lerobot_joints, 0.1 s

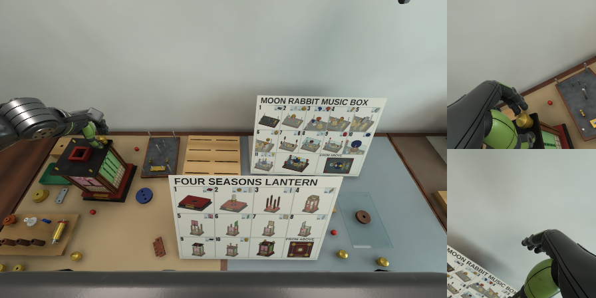R joints 116 48 -73 82 82 -98 32, 529 -289 571, -1 0 -100, 100 0 -1, 96, tips 15 -12 123, 21 106 124, 4 106 125, -13 107 122, -28 104 102. L joints 81 81 -94 117 50 -57 61, 458 376 216, 0 0 -100, -98 -19 0, 37, tips 15 -21 125, 24 -72 126, 6 -73 126, -10 -40 66, -22 -39 59. Torso joints 475. Base. Head 0 55. Camera 95 1 682, 57 0 -82, 0 -100 0
{"right_j1.pos": 115.8, "right_j2.pos": 48.4, "right_j3.pos": -73.0, "right_j4.pos": 82.3, "right_j5.pos": 81.6, "right_j6.pos": -97.7, "right_j7.pos": 32.2, "right_grip.pos": 100, "right_thumb_x.pos": 15.0, "right_thumb_y.pos": -12.1, "right_thumb_z.pos": 123.1, "right_index_x.pos": 21.1, "right_index_y.pos": 105.7, "right_index_z.pos": 124.2, "right_middle_x.pos": 4.0, "right_middle_y.pos": 106.4, "right_middle_z.pos": 125.3, "right_ring_x.pos": -12.5, "right_ring_y.pos": 106.7, "right_ring_z.pos": 121.6, "right_little_x.pos": -28.1, "right_little_y.pos": 104.4, "right_little_z.pos": 102.2, "left_j1.pos": 81.2, "left_j2.pos": 80.5, "left_j3.pos": -94.3, "left_j4.pos": 117.1, "left_j5.pos": 50.3, "left_j6.pos": -57.0, "left_j7.pos": 60.8, "left_grip.pos": 38, "left_thumb_x.pos": 14.9, "left_thumb_y.pos": -20.8, "left_thumb_z.pos": 124.5, "left_index_x.pos": 23.6, "left_index_y.pos": -72.2, "left_index_z.pos": 125.7, "left_middle_x.pos": 5.9, "left_middle_y.pos": -72.8, "left_middle_z.pos": 125.7, "left_ring_x.pos": -10.0, "left_ring_y.pos": -40.0, "left_ring_z.pos": 65.8, "left_little_x.pos": -21.7, "left_little_y.pos": -39.1, "left_little_z.pos": 59.3, "t1.pos": 474.6, "forward.pos": 0.0, "left.pos": 0.0, "turn_left.pos": 0.0, "pan.pos": 0.1, "tilt.pos": 55.0}

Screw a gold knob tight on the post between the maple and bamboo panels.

{"right_j1.pos": 115.8, "right_j2.pos": 48.3, "right_j3.pos": -73.0, "right_j4.pos": 82.2, "right_j5.pos": 81.6, "right_j6.pos": -97.7, "right_j7.pos": 32.2, "right_grip.pos": 100, "right_thumb_x.pos": 14.9, "right_thumb_y.pos": -12.0, "right_thumb_z.pos": 123.1, "right_index_x.pos": 21.1, "right_index_y.pos": 105.6, "right_index_z.pos": 124.3, "right_middle_x.pos": 3.9, "right_middle_y.pos": 106.3, "right_middle_z.pos": 125.3, "right_ring_x.pos": -12.6, "right_ring_y.pos": 106.7, "right_ring_z.pos": 121.6, "right_little_x.pos": -28.2, "right_little_y.pos": 104.3, "right_little_z.pos": 102.2, "left_j1.pos": 81.4, "left_j2.pos": 73.6, "left_j3.pos": -94.0, "left_j4.pos": 118.3, "left_j5.pos": 44.2, "left_j6.pos": -77.0, "left_j7.pos": 88.9, "left_grip.pos": 38, "left_thumb_x.pos": 14.8, "left_thumb_y.pos": -20.6, "left_thumb_z.pos": 124.5, "left_index_x.pos": 23.6, "left_index_y.pos": -72.7, "left_index_z.pos": 125.7, "left_middle_x.pos": 5.9, "left_middle_y.pos": -73.3, "left_middle_z.pos": 125.7, "left_ring_x.pos": -10.0, "left_ring_y.pos": -40.6, "left_ring_z.pos": 65.5, "left_little_x.pos": -21.3, "left_little_y.pos": -39.0, "left_little_z.pos": 58.7, "t1.pos": 474.1, "forward.pos": -0.1, "left.pos": -0.2, "turn_left.pos": 0.0, "pan.pos": -0.1, "tilt.pos": 54.9}
